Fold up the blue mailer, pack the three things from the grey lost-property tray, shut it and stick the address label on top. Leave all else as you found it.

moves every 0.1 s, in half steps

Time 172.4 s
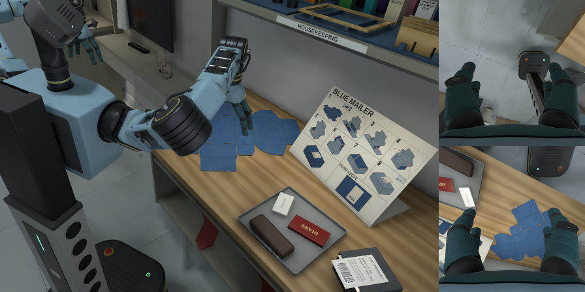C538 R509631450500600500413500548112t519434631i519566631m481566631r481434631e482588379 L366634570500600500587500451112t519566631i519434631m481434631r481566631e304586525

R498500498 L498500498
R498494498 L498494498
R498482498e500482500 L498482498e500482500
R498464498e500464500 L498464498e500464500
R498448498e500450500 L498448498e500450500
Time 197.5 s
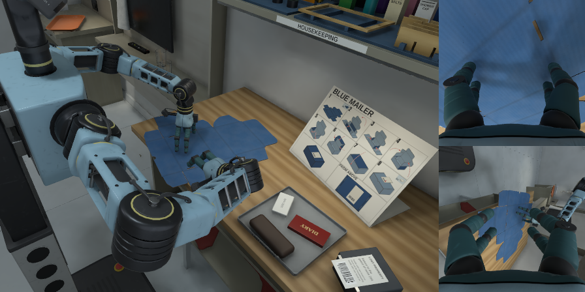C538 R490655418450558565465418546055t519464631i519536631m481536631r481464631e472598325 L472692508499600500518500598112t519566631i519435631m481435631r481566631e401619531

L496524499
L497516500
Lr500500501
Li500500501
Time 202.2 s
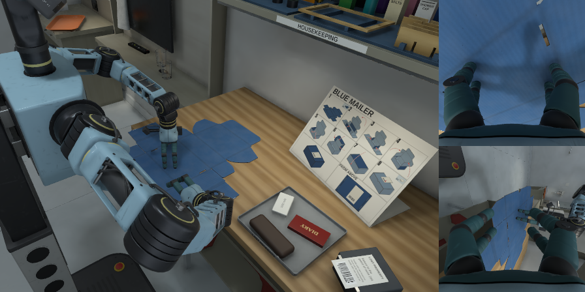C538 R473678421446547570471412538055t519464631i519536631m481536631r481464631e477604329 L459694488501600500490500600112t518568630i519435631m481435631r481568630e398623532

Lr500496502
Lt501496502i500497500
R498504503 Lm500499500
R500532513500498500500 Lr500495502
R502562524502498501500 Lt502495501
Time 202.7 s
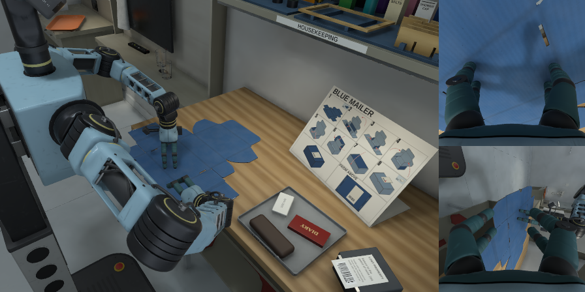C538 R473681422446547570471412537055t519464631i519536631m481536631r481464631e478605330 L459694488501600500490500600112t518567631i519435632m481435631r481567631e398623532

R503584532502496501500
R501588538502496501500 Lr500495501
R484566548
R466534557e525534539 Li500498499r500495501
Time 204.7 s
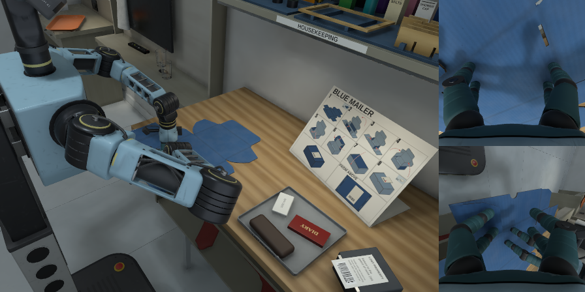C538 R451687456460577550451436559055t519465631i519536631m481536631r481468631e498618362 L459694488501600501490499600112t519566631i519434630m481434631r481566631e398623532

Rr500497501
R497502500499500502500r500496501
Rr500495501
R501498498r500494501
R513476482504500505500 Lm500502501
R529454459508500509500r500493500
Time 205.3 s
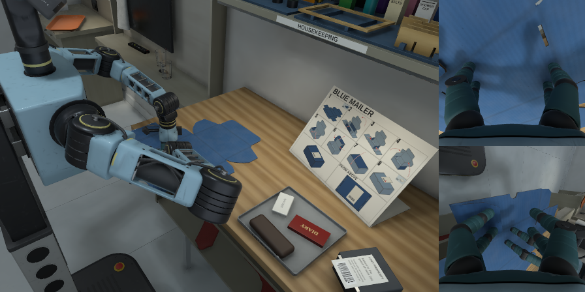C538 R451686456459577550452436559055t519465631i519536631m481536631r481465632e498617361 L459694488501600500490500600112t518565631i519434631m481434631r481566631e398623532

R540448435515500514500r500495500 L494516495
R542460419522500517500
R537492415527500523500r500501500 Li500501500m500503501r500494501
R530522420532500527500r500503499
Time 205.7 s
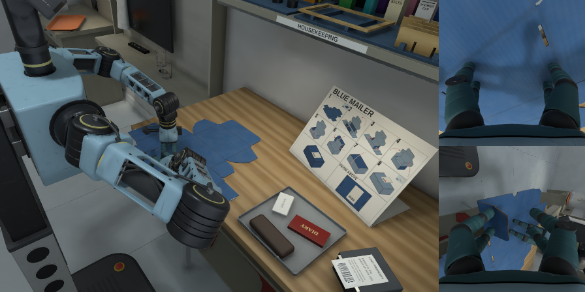C538 R458679444452566558458425552055t519465631i519536631m481536631r481461632e489611342 L459694488501600500490500600112t518565631i519434631m481434631r481566631e398623532

R520548435533500525500
R506564452532502524500r500502500 Lt501496502r500494502
R488574473530502520500r500501500
R474576495525502519500
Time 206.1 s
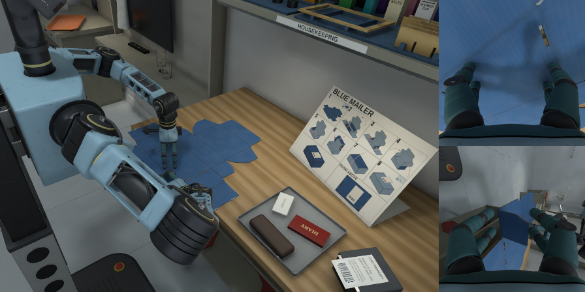C538 R460687435444549567470413538055t519465631i519536631m481537631r481464631e485614338 L459694488501600500490500599112t518566631i519434631m481434631r481565631e398623532

R463556522516502512500m500496500
R460528543m500489500 Lt501495502
R463494545m500482501 Lr500494503
R470468533498500499500m500479500e512492514
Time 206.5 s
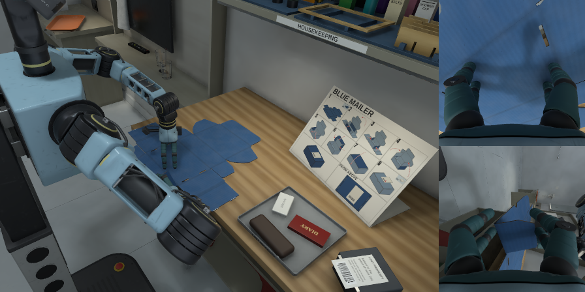C538 R454695439442537572477407529055t519465631i519536631m481549630r481464631e487622344 L459694488501600500490500599112t518566631i519435631m481434631r481565631e398623532

R481444518m500479500e505474496 Li500500501
R493432512m500484499e502464487
R506428515m500496500 Lm500502502r500495502
R517430520m500504500r500504500
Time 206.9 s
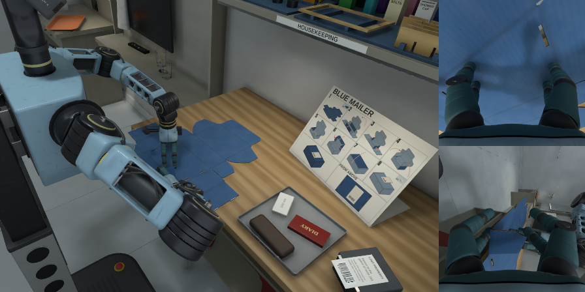C538 R451684442442538572476408530055t519465631i519536631m481527631r481458631e488617342 L459694488501600500490500599112t519566631i519434631m481434631r481565631e398623532

R528438526m500508500r500508500
R534448531r500510500
R539462535m500505500r500512500
R538472529r500514499 Lm500503500
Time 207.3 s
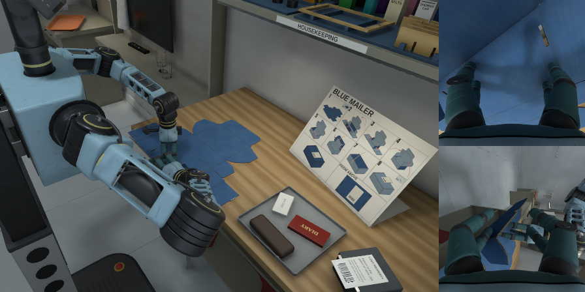C538 R457676447442538572477408530055t519465631i519536631m481535631r481458631e489614343 L459694488501600500490500599112t519566631i519434632m481434632r481565631e398623532

R531482499498500496500r500514499
R525488461495500494500r500512499
R534488435493500492500 Li500500499r500496501
R547486428493500492500 Lt501495501
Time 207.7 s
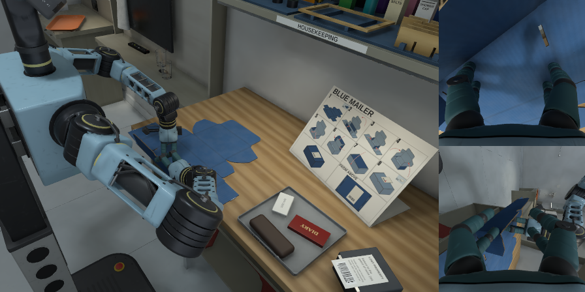C538 R462673442443541571475409533055t519465631i519536631m481536631r481470631e486611339 L459694488501600500490500599112t519566631i519434631m481434631r481565631e398623532

R553484440493500492500r500499500
R546484452r500494500 Lm500502501
R529490472497498498500
R515494486r500494500 Lt500495502
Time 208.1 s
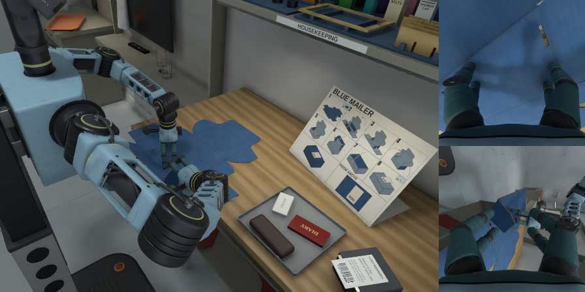C538 R470671433444545569472411535055t519465631i519536631m481536631r481467630e481607333 L459694488501600500490500599112t519565631i519434630m481434631r481565631e398623532

hold
R500500500
Li500500501m500503501r500496502
hold
Li500501501
Lt500496502
R500502500
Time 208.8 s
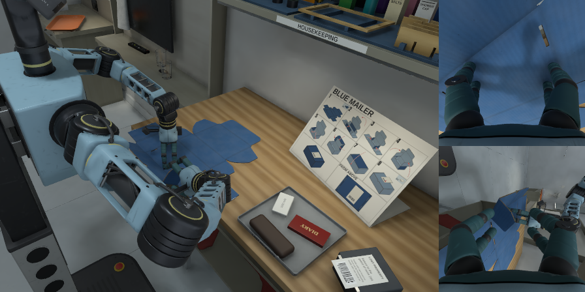C538 R471670433444545569472411535055t519465631i519536631m481536631r481464630e481607333 L459694488501600500490500599112t519566631i519434631m481434631r481566631e398623532

hold
hold
R499500502
hold
hold
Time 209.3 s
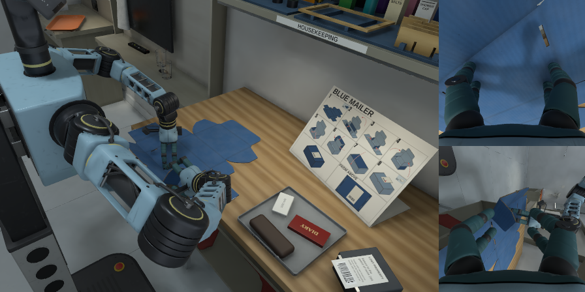C538 R471671433444545569472411535055t519465631i519536631m481536631r481464630e481607333 L459694488501600500490500599112t519566631i519434631m481435631r481566631e398623532

R540496523495500496500 L492516497504500495500
R582492544492500494500 L492514497506500492500
R611490562490500490500 L492514497510500490500
R619490565490502490500 L492512497512500487500r500496501
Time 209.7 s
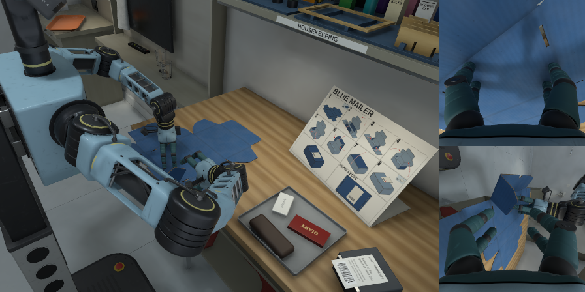C538 R482670439444549567469413538055t519465631i519536631m481536631r481464630e487609338 L458694488504600502490498599112t518565631i519434631m481435631r481565632e397623533

R616494566494502488500e554510578 L491512496515500486500
R613500563500502487500 L491512496515500486500i500501501m500502502
R604510561512500484500 L494512495515500486500t500496501r500498500
R595518557527500481500 L492512497514500485500r500499500
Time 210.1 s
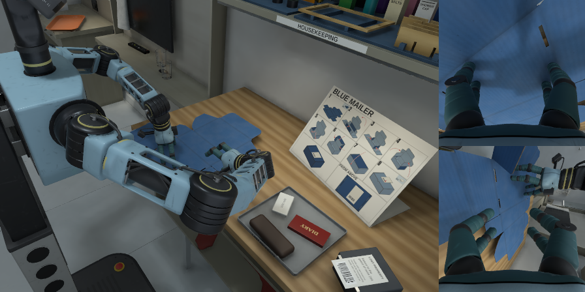C538 R504670451448553568462415537055t519465631i519536631m481536631r481464630e495611352 L458693487514599509489492599112t518565631i519434631m481434632r481563632e396622533

R581524552536500479500 L494512495515500486500
R569526542535500481500 L494512495514500488500i500502501r500500501
R544518528522502487500 L495512496512500491500t501497501r500501500
R522510514 Lm500502500
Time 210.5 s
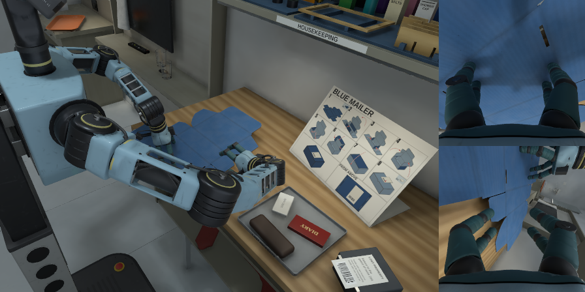C538 R515674458452545576454414522055t519465631i519536631m481536631r481464630e498617361 L458693487520597514489488599112t519565631i519434631m481435632r481564632e395622534

R506502505505502496500
Lt500498501r500501500
L497514500504498501500
Lr500501500
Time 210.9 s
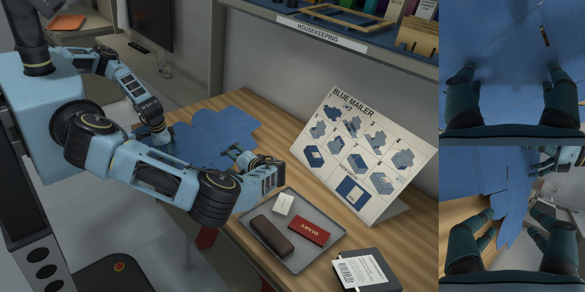C538 R515674458453544577453414521055t519465631i519536631m481536631r481464630e498618361 L458693487521597514489488599112t519565631i519435631m481435631r481565632e395622534

R500516507 Li500501500m500501500
R501540516 Lr500501499
R495556529
R485554544 L497514500
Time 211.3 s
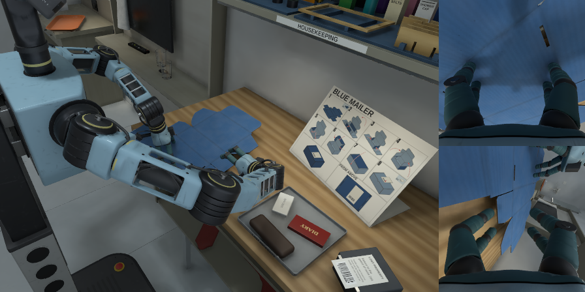C538 R515679460453544577454414521055t519465631i519536631m481536631r481464630e498621365 L458693487521597514489488599112t519565631i519435631m481435631r481565631e395622534

R471538551
R459516554498500499500
R461492541 Lm500501500
R473468519497502498500 Lm500501500
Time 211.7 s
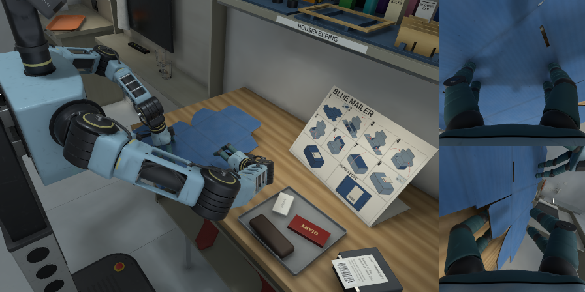C538 R509683469453544576453414521055t519465631i519536631m481536631r481464630e498624370 L458693487521597514489488599112t519565631i519434631m481435631r481566631e396623533

R481458508488502499500 L497516500502500504500m500500501
R482456517476504499500r500501501 L499516502494500511500t500498500m500500501
R478468536464506501500r500501501 L500518503488500519500
R473480555458506503500 L501520506486498522500
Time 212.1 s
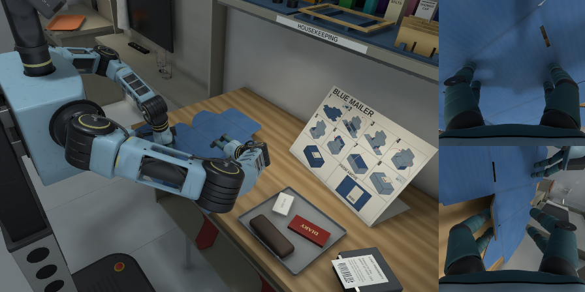C538 R506677473455555570454418535056t519464631i519536631m481536631r481463631e500617370 L458693487514599510489492599112t518566630i519435631m481435632r481566630e396623533

R469498567456504505500 L501520506485500524500i500500501
R463514575456502502500r500502500e512462607 L500520503485500524500r500499501
R459528574461502495500r500503500 L499520502488500519500t501498502m500500499e516504489
R458536566468502489500
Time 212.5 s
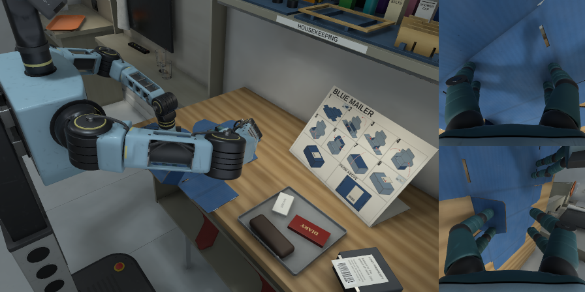C538 R501679484455569557455428553056t519464631i519536631m481536631r481463631e502611386 L458694488502600500490500600112t518566631i519434631m481434631r481566631e397623532

R460540553478502489500
R468542539489500492500
R478536526 Lr500498501
Lm500500501
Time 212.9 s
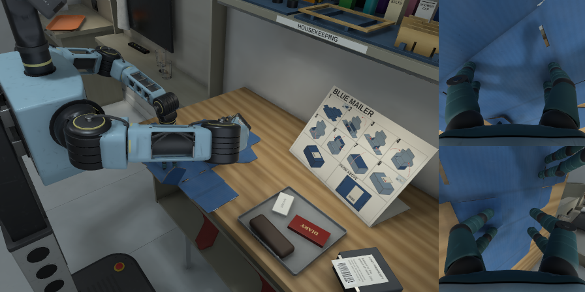C538 R495686491459577550452436560055t519464631i519536631m481536631r481465631e501610397 L458694488501600500490500599112t519566632i519434632m481434630r481566631e398622532

R495510504 Li500501500
Rt500499500
Rr500499500 Lt500497500
Rt500498500r500498500
Lr500498500
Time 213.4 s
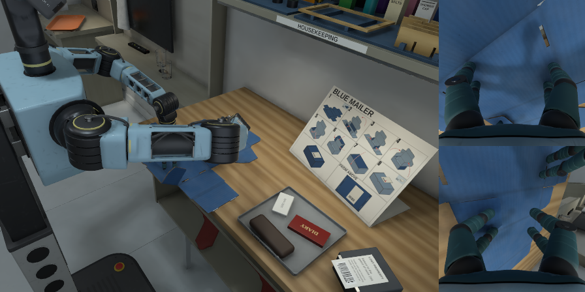C538 R495687491460577550452436560054t519466631i519536631m481536631r481467631e501610398 L458694488501600500490500599112t519566631i519434631m481434631r481566631e398622532

Rt500497501r500497500 L496516499499500502500
R506492489503500502500 Li500501500m500501500r500497500
R521468469510500507500t500497501r500497500 Lt500498501
R530458457503500502500 Lr500497501
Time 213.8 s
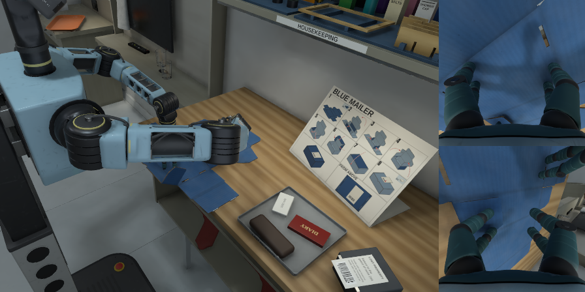C538 R496685490459576551452435559056t519464631i519536631m481536631r481464631e501610395 L458694488501600500490500599112t519565631i519434631m481434631r481566630e398622532

R525466461484500488500
R515486471465500473500r500501500
R510500477455500463500r500501500 Lm500502501r500497502
R509508479450500460500t500501499 Lt500497502
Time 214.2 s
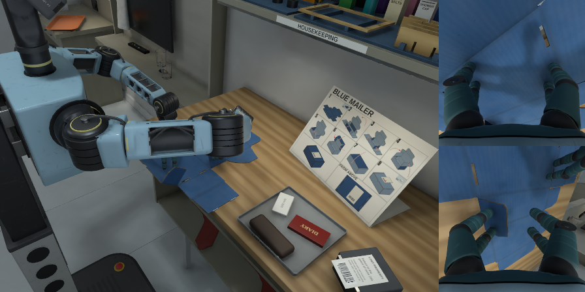C538 R499681484465584542447446565057t519463632i519536631m481536631r481464631e502601395 L458694488501600500490500599112t519566631i519434631m481434631r481566630e398622532

R510510477449500458500e478442569
R511512476449500458500e476464572 Li500501501
R510512477449500458500t500501500e474482568
R509510482458500466500 Lr500496502
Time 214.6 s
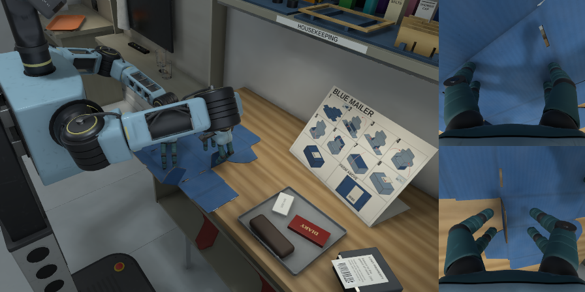C538 R502684479490599511438485577056t519464631i519536631m481536631r481464631e498593406 L458694488501600500490500599112t518566631i519434631m481434631r481566631e398622532

R504506491474500478500
hold
hold
hold
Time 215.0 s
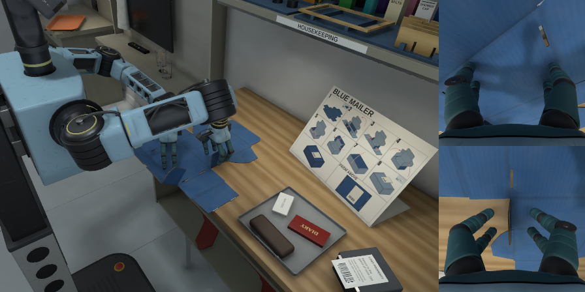C538 R503685477499600500437500578055t519464631i519536631m481536631r481464631e496592411 L458694488501600500490500599112t518566632i519434631m481434631r481566631e398622532

Rt500490500i500510500m500492500r500507500
Rt500487500i500512500m500491502r500509502 Lt501498500r500496501
Ri500511500m500483497r500517497
Rm500483496r500517496 Lm500503501
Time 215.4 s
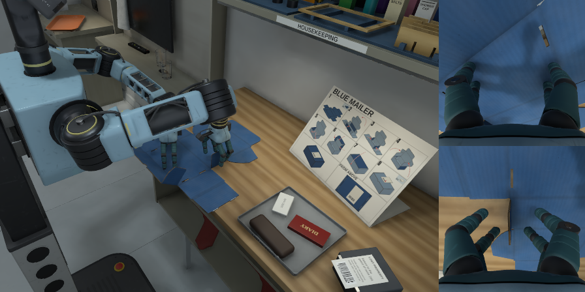C538 R503685477500600500437500578076t519453631i519546631m481527631r481473632e496592411 L458694488501600500490500599112t519565631i519434631m481434631r481566631e398622532

Ri500503500m500483496r500517496 Lt500498501
Rm500484494r500516494
Rm500485494r500515494 Li500502501
Rm500486494r500514493
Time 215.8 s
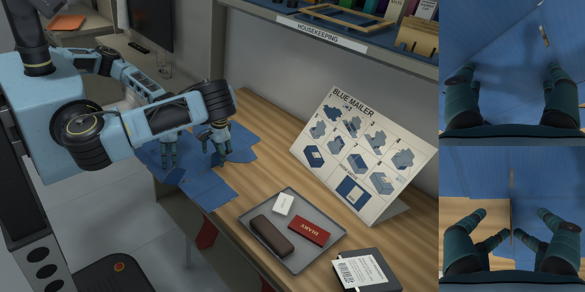C538 R503685477500600500437500578080t519452631i519548631m481508625r481491626e496592411 L458694488501600500490500600112t519566631i519434631m481434631r481566631e398622532

Rm500488495r500513494
Rm500487493r500514492
Rm500487493
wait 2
R487488490496500502500
R475478481492500507500 Lm500503502r500495502
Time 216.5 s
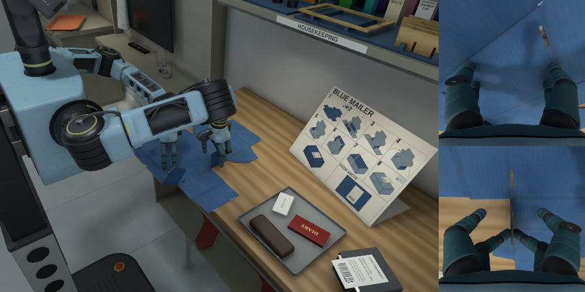C538 R503685477499600500437500578080t519452631i519548631m481507625r481493625e496592411 L458694488501600500490500599112t519566631i519434631m481434631r481566631e398622532

R465474473492500511500
R460478470490500513500
R460482467490500513500 L496516499500498500500
R458488466489500512500
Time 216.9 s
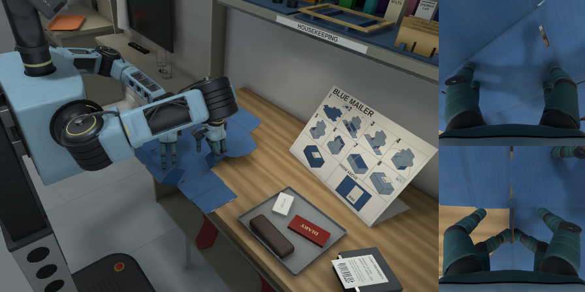C538 R497681472493600494437500578080t519452631i519548631m481507625r481493625e497589408 L458694487501600500491500600112t518565631i519434631m481433631r481565631e398622532

R454496465488500513500 Lm500504501
R454504465489500514500
R457514465489500514500 Li500503501m500505501
R460522467489500514500
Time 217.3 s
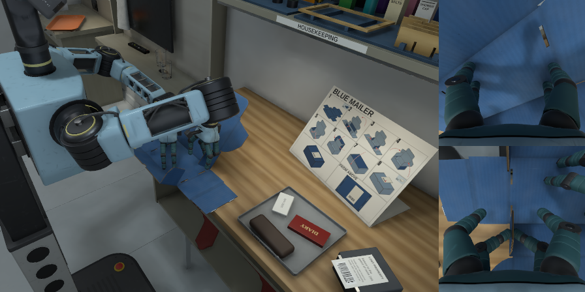C538 R489680467486598489437500578080t519452631i519548631m481507625r481493625e498589406 L458694487501600500491500600112t518565631i519434631m481434631r481565631e398622532

R466528472492500511500 Lr500496501
R471534478
R478538483496500505500
R484540485 Lr500496502
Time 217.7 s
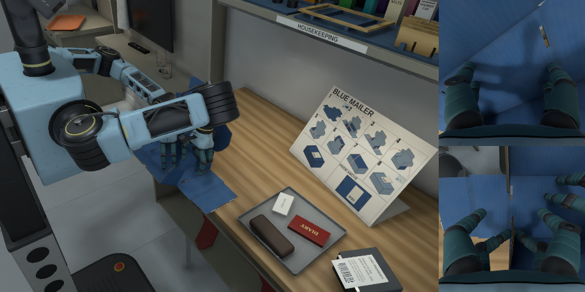C538 R484684462482597486438500578080t519452631i519548631m481507625r481494624e498591405 L458694487501600500491500600112t518566631i519434631m481434631r481566631e398622532

R492530491
hold
hold
Lm500505502
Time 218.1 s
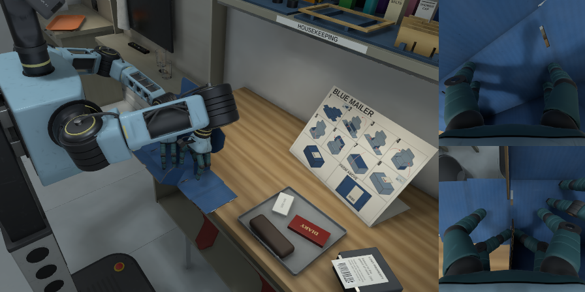C538 R483687461481597485437500578080t519452631i519548631m481507625r481494624e498592406 L458694487501600500491500600112t518566631i519434631m481434631r481566631e398622532

hold
hold
L500484503499502502500
L502452504499506502500
L489422492500508500500
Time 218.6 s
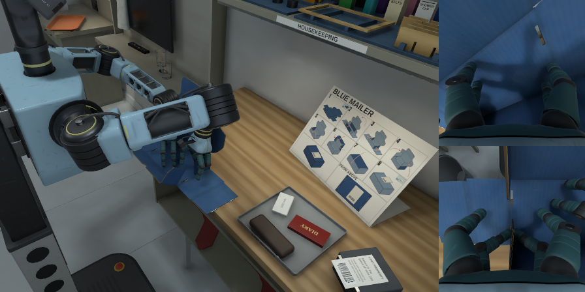C538 R483687461481597485437500578080t519452631i519548631m481507625r481494624e498592406 L458692488500600500493500600112t519564632i519436632m481437632r481563632e398621532

L471408475t500501500i500499500m500498500r500501500
L458418466m500496499r500503499
L458434466t500502499i500498499
L470460477m500498499r500502499
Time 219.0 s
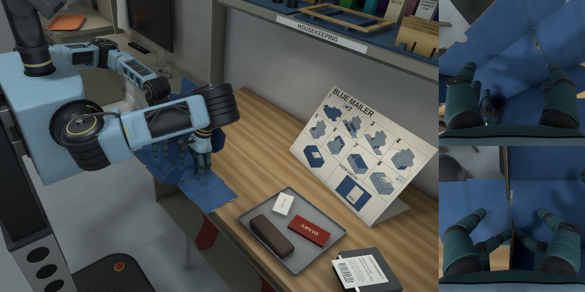C538 R483687461481597485437500578080t519452631i519548631m481507625r481494624e498592406 L453677483501600500495500600112t519565632i519435632m481435632r481564632e397616535

hold
hold
L498498499
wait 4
L501502498
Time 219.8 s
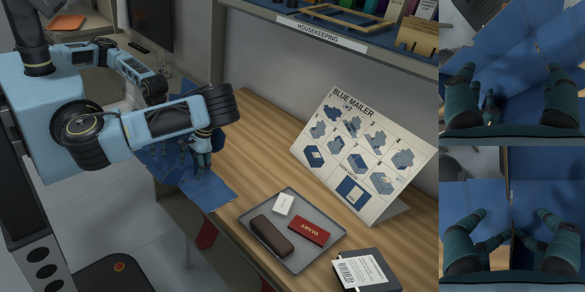C538 R483687461481597485437500578080t519452631i519548631m481507625r481494624e498592406 L451675482500600500495500600112t519566631i519434631m481435631r481565632e396615535

hold
hold
hold
R498508499 L494504491504516498500t500494500i500506500m500505500r500495500
L490506480508530496500t500488500i500512500m500512500r500489500
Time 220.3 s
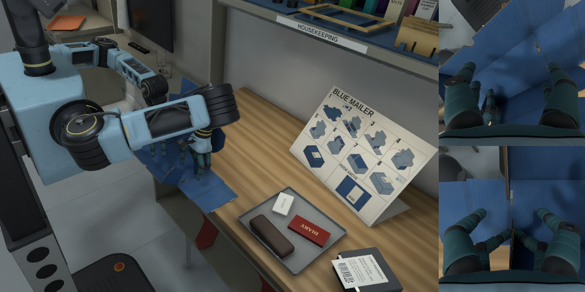C538 R483687461481597485438500578080t519452631i519548631m481507625r481494624e498592406 L451675481501600500497500600112t519565631i519435631m481435631r481565632e397615535

L486508472509542494500t500488500i500512500
L485508471512544494500t500488500i500512500m500511499r500490499
L485508471512544494500t500495500i500504500m500509499r500491499
L485508474512544494500t500495500i500505500m500504500r500497500
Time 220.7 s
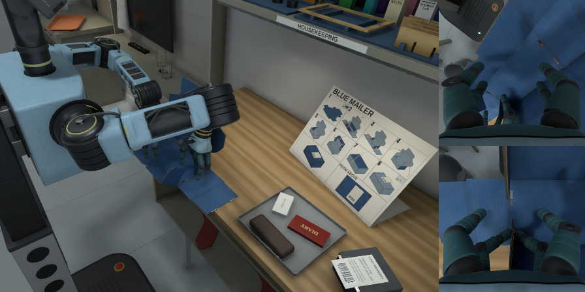C538 R483687462481597485438500578080t519452631i519548631m481507625r481494624e498592406 L449676477504600506519494598087t519551631i519448631m481448631r481553631e400615533

L483508472510544493500i500504500m500503500r500496500
L485508471510544493500t500494501i500509501m500508501r500493501
L485510471510544493500t500499500i500502500m500501500r500498500e518490489
L485510471512544494500t500494500i500508500m500509500r500492500
